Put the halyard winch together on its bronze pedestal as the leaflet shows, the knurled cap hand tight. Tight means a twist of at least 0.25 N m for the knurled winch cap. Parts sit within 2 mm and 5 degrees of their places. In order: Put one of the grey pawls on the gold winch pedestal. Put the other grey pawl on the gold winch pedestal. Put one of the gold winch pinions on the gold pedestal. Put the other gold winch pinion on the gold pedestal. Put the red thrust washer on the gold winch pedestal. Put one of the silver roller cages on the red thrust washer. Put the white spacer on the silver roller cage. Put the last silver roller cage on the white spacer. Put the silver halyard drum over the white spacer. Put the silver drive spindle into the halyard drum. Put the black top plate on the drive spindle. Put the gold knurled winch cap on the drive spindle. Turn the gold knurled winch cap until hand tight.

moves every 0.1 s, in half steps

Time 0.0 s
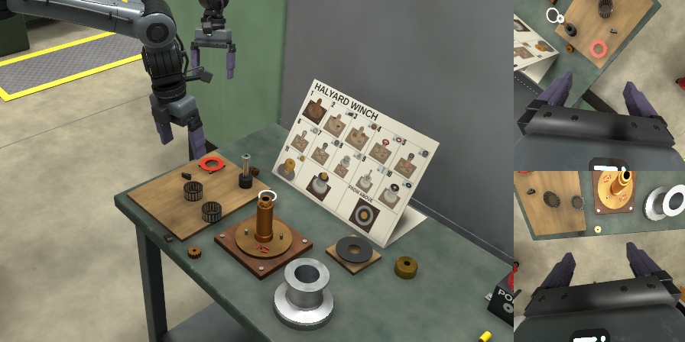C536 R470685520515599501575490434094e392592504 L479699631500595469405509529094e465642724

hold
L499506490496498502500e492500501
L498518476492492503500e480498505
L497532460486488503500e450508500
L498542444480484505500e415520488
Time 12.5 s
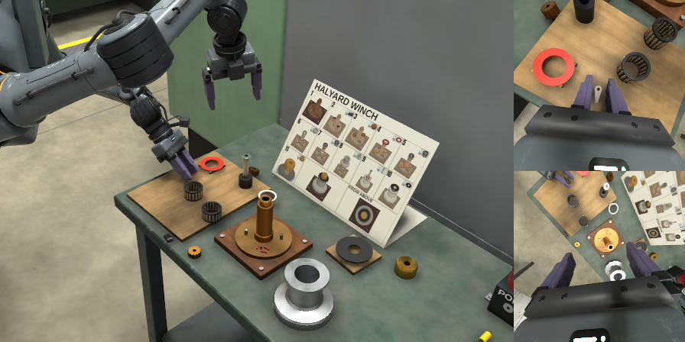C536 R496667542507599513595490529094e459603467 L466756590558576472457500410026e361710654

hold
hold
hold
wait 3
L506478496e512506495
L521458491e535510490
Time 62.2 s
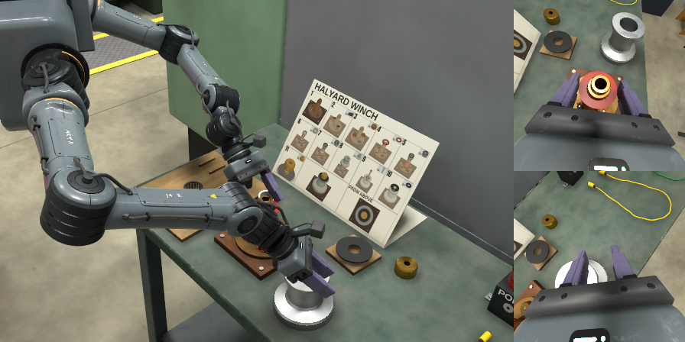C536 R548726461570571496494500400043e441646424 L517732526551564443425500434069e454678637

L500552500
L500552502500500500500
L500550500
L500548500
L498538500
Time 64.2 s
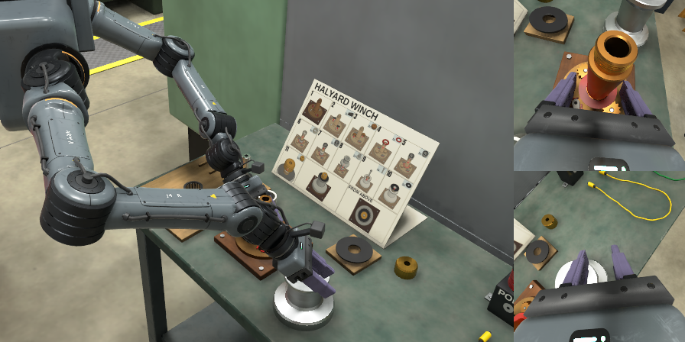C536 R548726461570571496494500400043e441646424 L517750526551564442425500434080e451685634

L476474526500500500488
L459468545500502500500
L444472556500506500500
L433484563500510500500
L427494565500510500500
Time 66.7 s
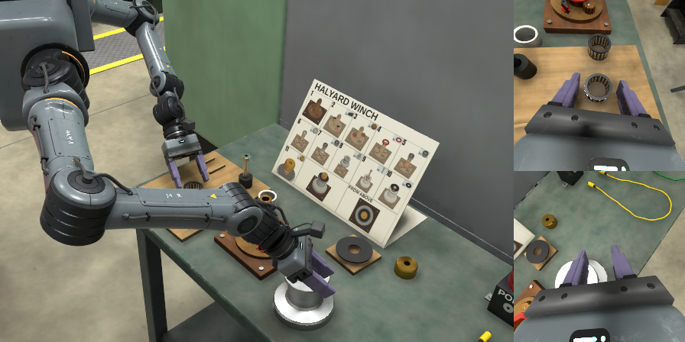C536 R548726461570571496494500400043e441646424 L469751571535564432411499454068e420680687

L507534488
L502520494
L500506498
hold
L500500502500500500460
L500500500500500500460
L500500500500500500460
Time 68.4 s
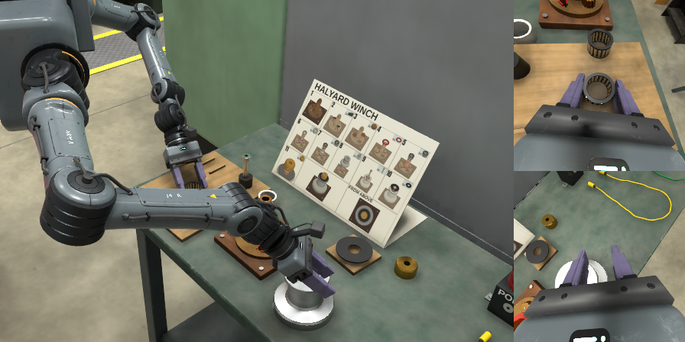C536 R548726461570571496494500400043e441646424 L469755570535564432411500454053e421682684

L504478496
L511452491e520474501
L532438472500498500500
L553434454500496500500
L564436442500496500500
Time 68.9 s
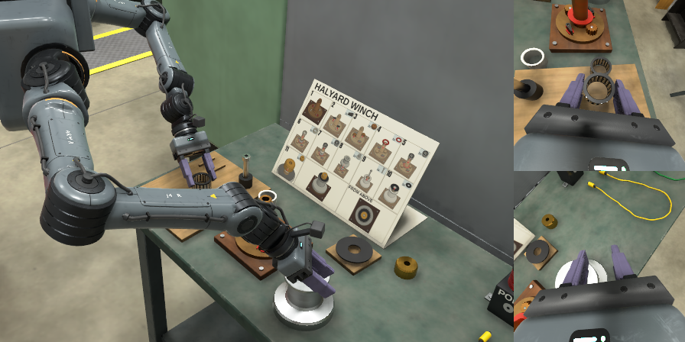C536 R548726461570571496494500400043e441646424 L478741562536564432412499452053e429678681

L566436441500496500500
L566436443500496498500
L566436443500494498500
L566438441500494500500
L566438441500496500500
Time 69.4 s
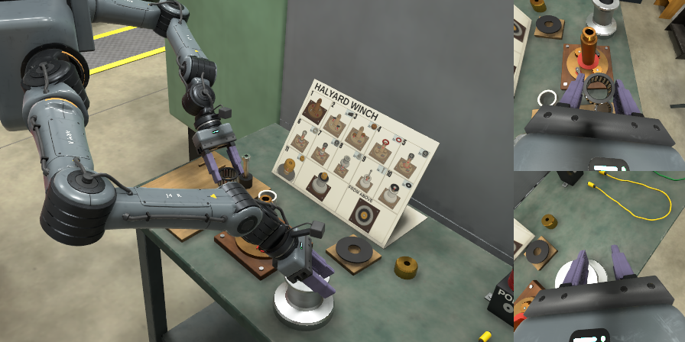C536 R548726461570571495494500400043e441646424 L496724546539564434414500448053e446671666

L569442439500496500500
L571450437500494500500
L573466435500494500500
L571486437500496498500
L553506454500496498500
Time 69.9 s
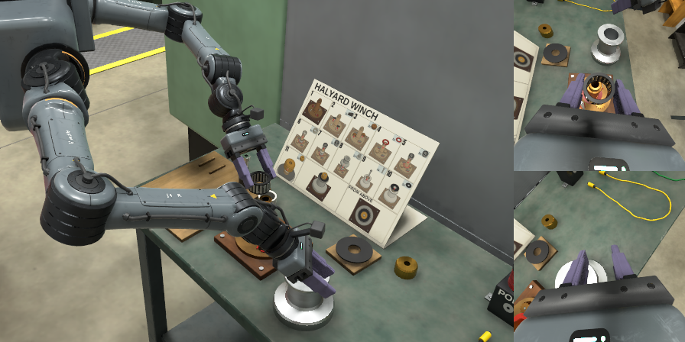C536 R548726461570571495494500400043e441646424 L515715528542564436416500445053e457664645

L530518474
L513516491
hold
hold
hold
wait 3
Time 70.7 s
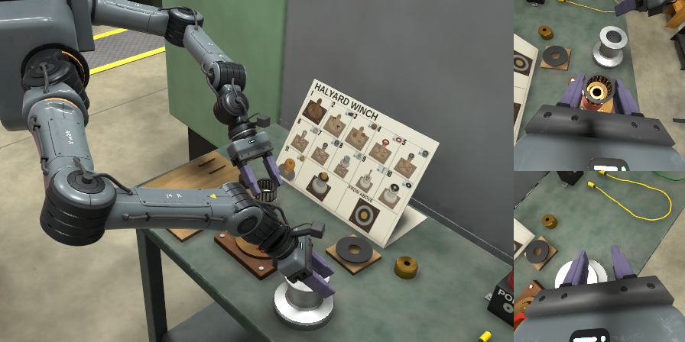C536 R548726461570571496494500400043e441646424 L517717526543564436417500444053e458665639

L500518500
L500534500
L498532500
L498522500
L500520500
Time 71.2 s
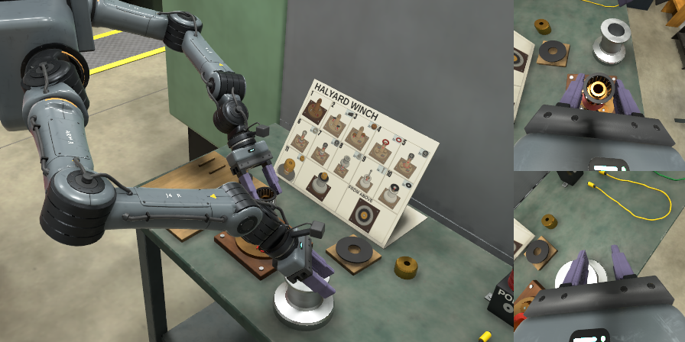C536 R548726461570571496494500400043e441646424 L517724526543564436417500444053e458669639

L500524500
L500536500
L500546500
L500550500
L500550500
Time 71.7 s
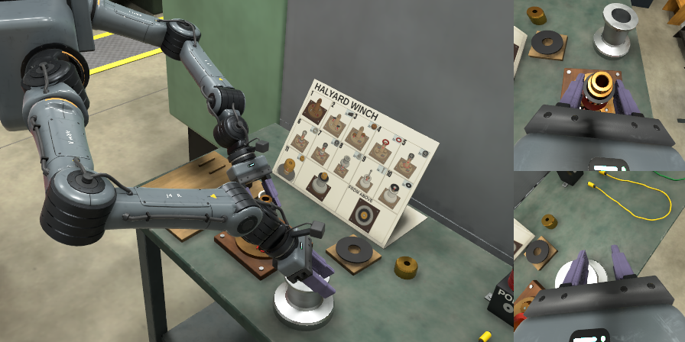C536 R548726461570571496494500400043e441646424 L517736526543564436417500444053e456674637

L500550502
L500546502
L500536500
L500522500
L500510500
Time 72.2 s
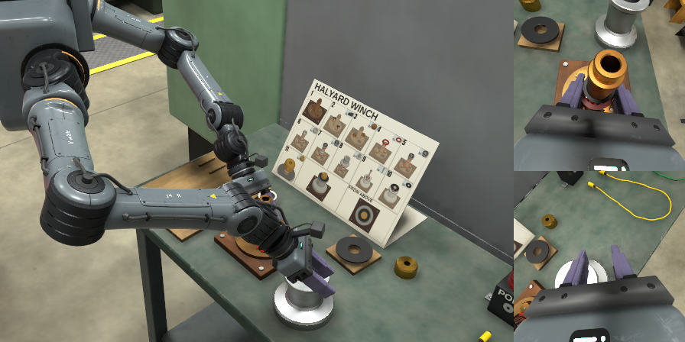C536 R548726461570571496494500400043e441646424 L517745526543564436417500444053e454679635

hold
hold
L500500502500500502511
hold
L500500500
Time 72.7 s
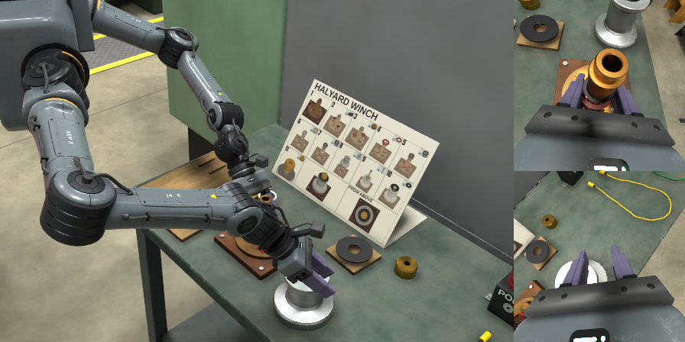C536 R548726461570571496494500400043e441646424 L517746526542564436417499444058e454679635

hold
hold
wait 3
L489486517500498500500
L481472537500494500494
L484472553500482498500
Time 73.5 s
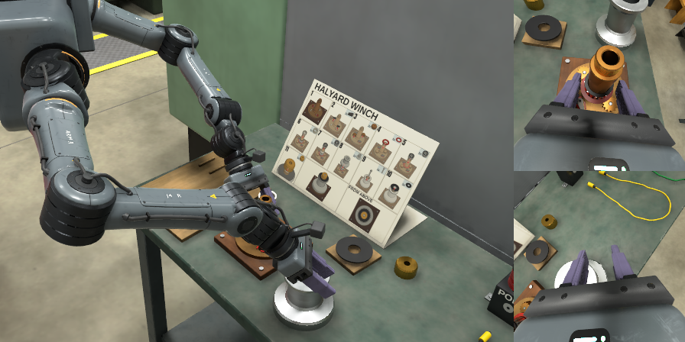C536 R548726461570571496494500400043e441646424 L515743530544564437418499442064e454678640

L490482559500470500500
L496494554500464500500
L505504548500462500500
L507510545500462500500
L505510544500462500500
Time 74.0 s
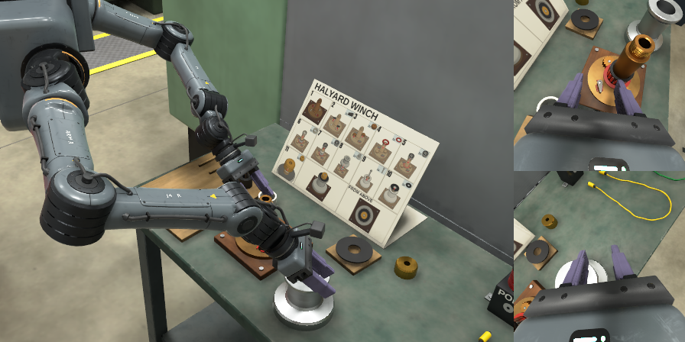C536 R548726461570571496494500400043e441646424 L515741544562564455441500419058e449681649

L505508546500462500500
L505510546500462498500
L505508544500462498500
L505510544502462500500
L505508546502462500500
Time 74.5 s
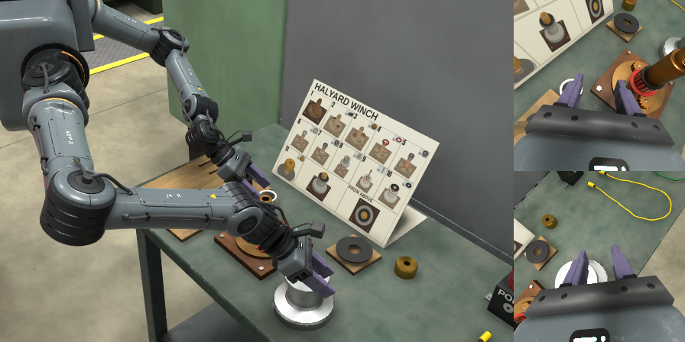C536 R548726461570571496494500400043e441646424 L516744557574564480474500403058e446687650

L503510546500462500500
L503512546500464500500
L505516542500466500500
L510524531500474498500
L511530519502484498500
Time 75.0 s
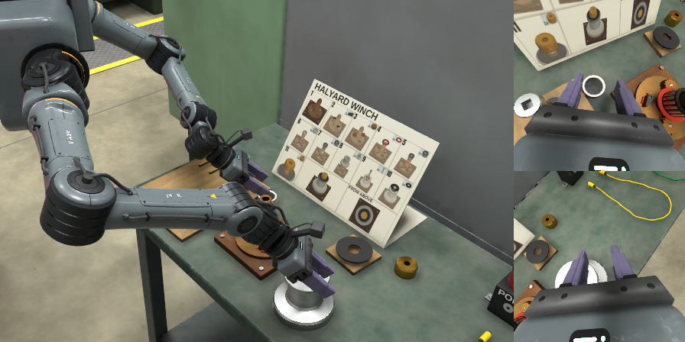C536 R548726461570571496494500400043e441646424 L518748569577564504506500400058e443692648

L509520511
hold
hold
hold
hold
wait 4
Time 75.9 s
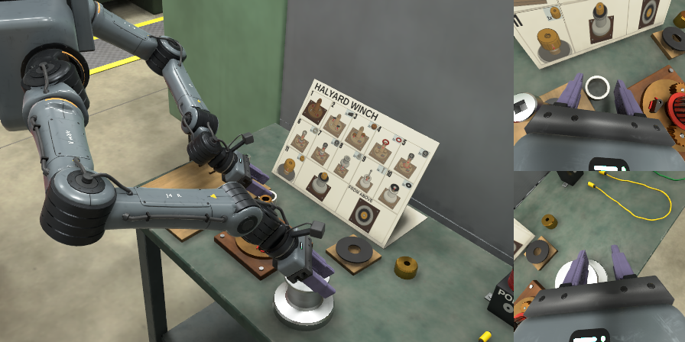C536 R548726461570571496494500400043e441646424 L519751570577564507509501400058e444691647

L504514500498500502500
L510528501
L512530501
L510524501
L506514502
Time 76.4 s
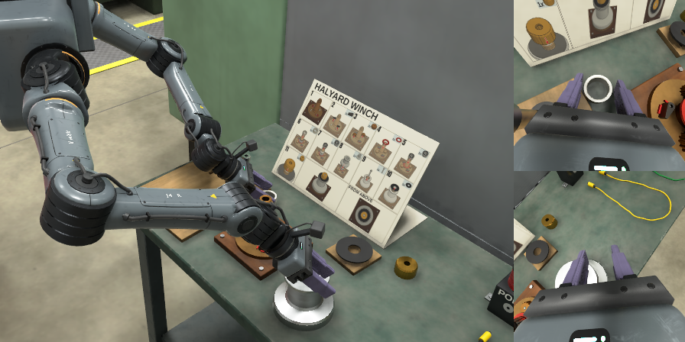C536 R548726461570571496494500400043e441646424 L522757570576564507509500400058e444692644

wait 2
L498500500500500500460
L500500500500500500460
L500500500500500500460
hold
L500500500500500500460
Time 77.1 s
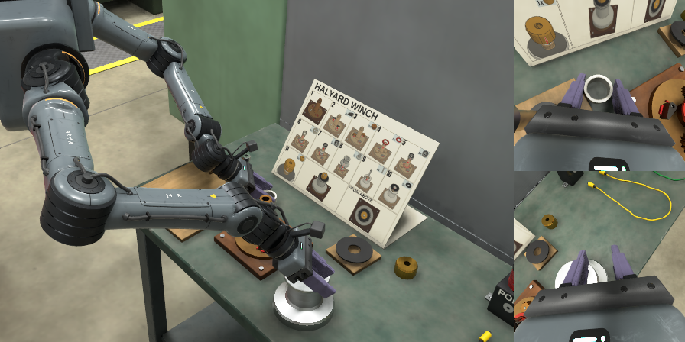C536 R548726461570571496494500400043e441646424 L522757570576564507509500400050e444692644

L500500500500500500490
L500500500500500500490
L500500500500500500490
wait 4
L500478498500502502500
L499456492500504502500
L500440472500514500500
L499432452500524500500
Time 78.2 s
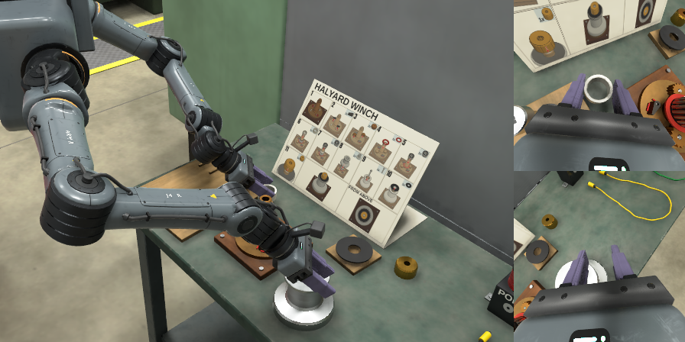C536 R548726461570571496494500400043e441646424 L521749567576565502503500400050e444691646

L498426440500530500500
L497426436500534500500
L497426436500534500500
L496428438500534500500
L497428434500534500500
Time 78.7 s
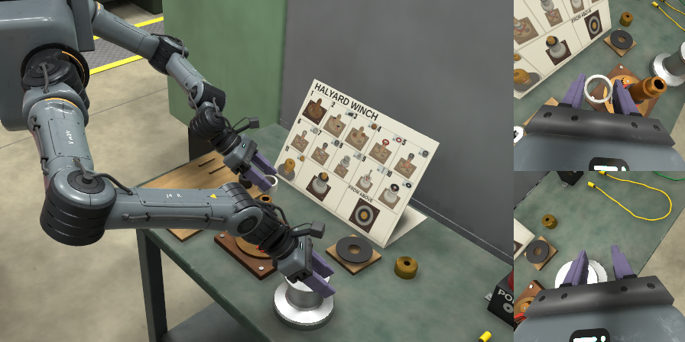C536 R548726461570571496494500400043e441646424 L520728550573565479473500404050e446689643

L497430436500534500500
L495440435498534500500
L494454437498532500500
L494474439500532500500
L494490443500530500500e512488477
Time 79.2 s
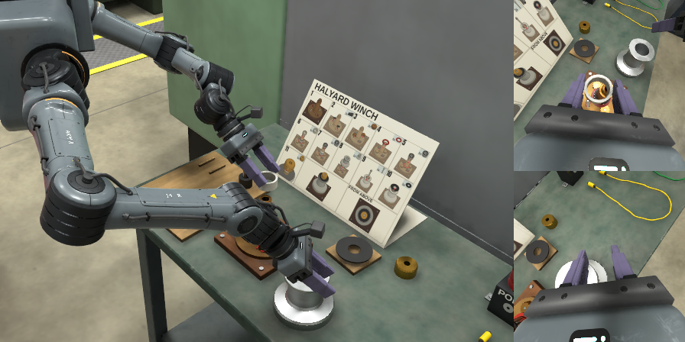C536 R548726461570571496494500400043e441646424 L518714532563564457444500417050e452684636

L497508460500522500500e503498484
L498520476500514500500
L499516490
hold
hold
hold
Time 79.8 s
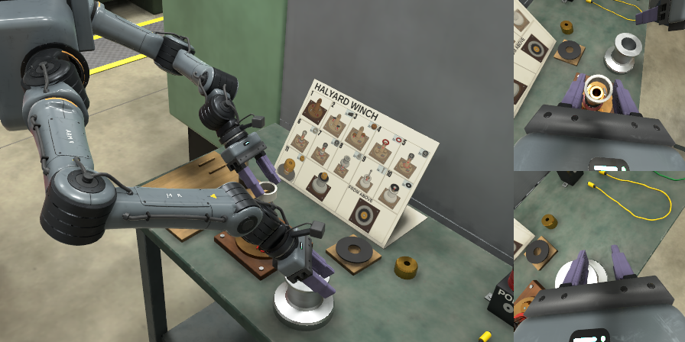C536 R548726461570571496494500400043e441646424 L518717526558565450434500424050e452684633

hold
hold
L498520500
L498536502498500500500
L500532502
L500524502
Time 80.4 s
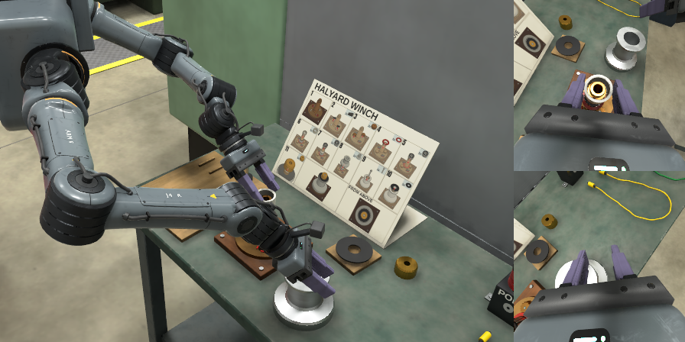C536 R548726461570571496494500400043e441646424 L518723526558564449434499424050e451686634

L502528500
L500540500
L498548500
L500552500
L498544500
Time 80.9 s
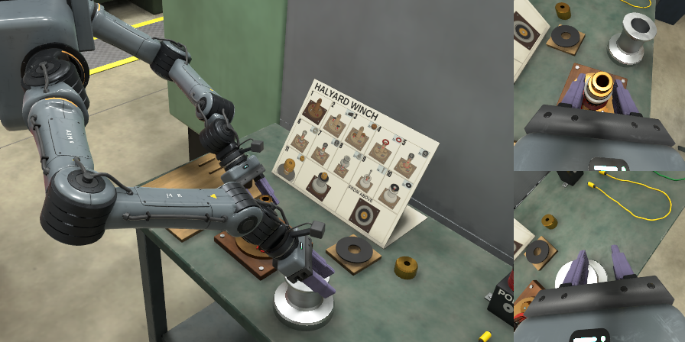C536 R548726461570571496494500400043e441646424 L518735526558564449434499424050e449689634

L498528500
L500514502
hold
hold
L500502500500500500511
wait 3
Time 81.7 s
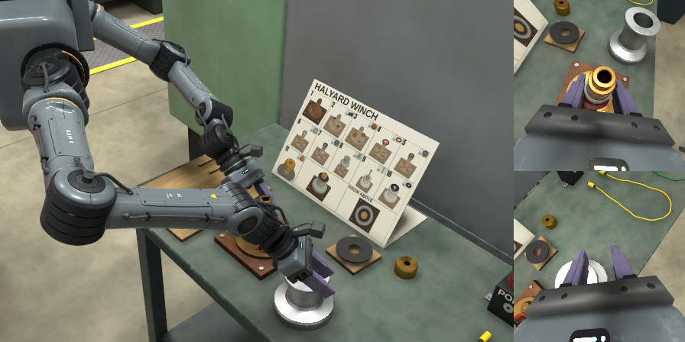C536 R548726461570571496494500400043e441646424 L518737526558564449434499424053e448690634

hold
hold
hold
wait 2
L487486511
L472474522500502500507
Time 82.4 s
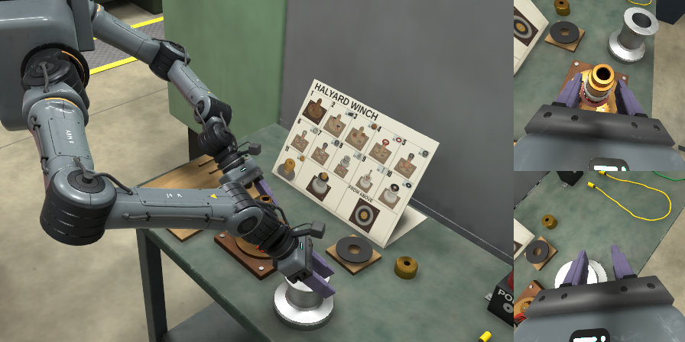C536 R548726460570571496494500400043e441646424 L516735528558564449434499425061e448690635

L453476539500504500500
L436486548500508500500e473510568
L426504551500514500500e465512574
L422520551500518500500
L420528552500518500500
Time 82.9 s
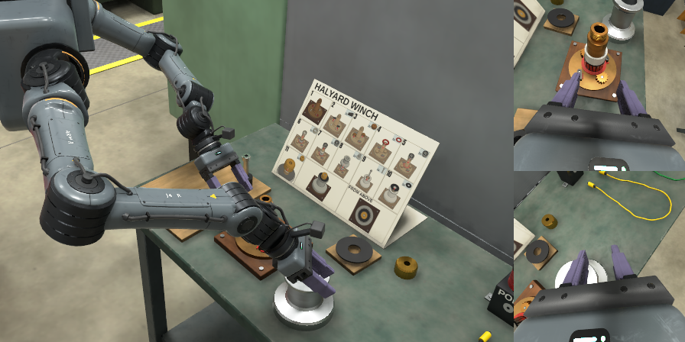C536 R548726461570571496494500400043e441646424 L497735541552564443426500433068e441692654

L420530552500518500500
L426530549500518500500
L435530541500516500500
L460536521500510500500
L486536503
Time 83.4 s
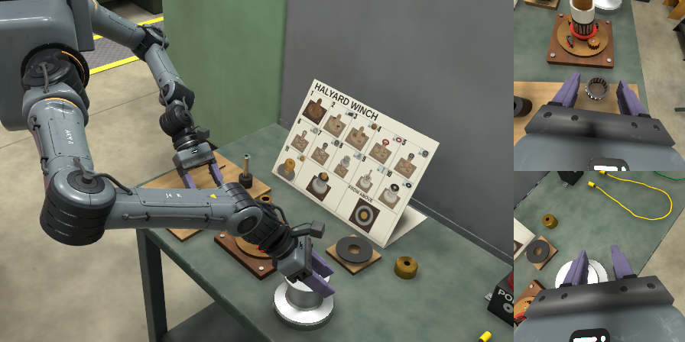C536 R548726461570571496494500400043e441646424 L481744552544564437418500443068e429693669

L498520496500502500500
hold
hold
hold
hold
hold
